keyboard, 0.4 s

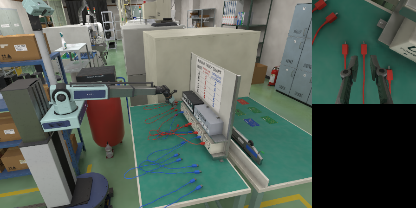R 139 793 1571, 37 87 33, 66 0 -75, 24. Base. Camera 861, -2 44 90, 100 4 0

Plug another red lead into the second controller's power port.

> d14 f31 w11 e1
